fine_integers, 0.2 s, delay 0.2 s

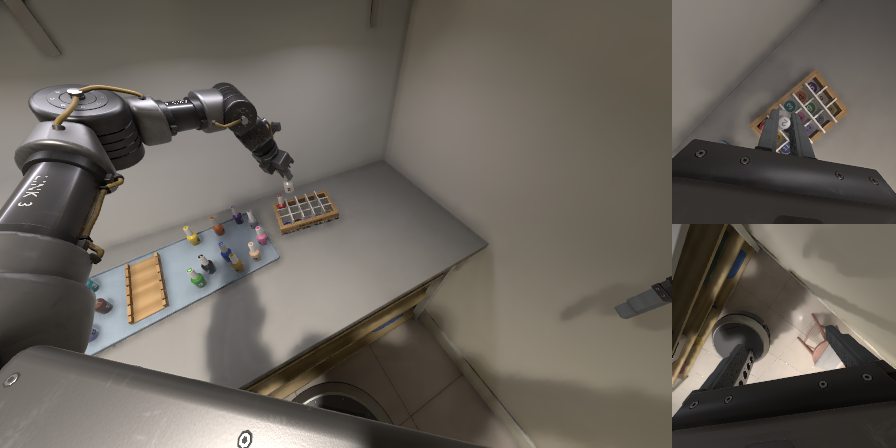R 364 -519 229, 0 0 -100, 0 -100 0, 110. L 723 290 168, 41 -15 -90, -34 -94 0, 15. Base. Head 10 48. Camera 128 13 619, 66 12 -74, 17 -98 0
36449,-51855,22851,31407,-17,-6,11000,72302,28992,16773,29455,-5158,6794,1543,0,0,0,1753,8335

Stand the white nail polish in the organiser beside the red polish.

36429,-51827,22871,31406,-18,-3,11000,72296,29025,15604,29456,-5156,6801,47,12,-1,0,1743,8335
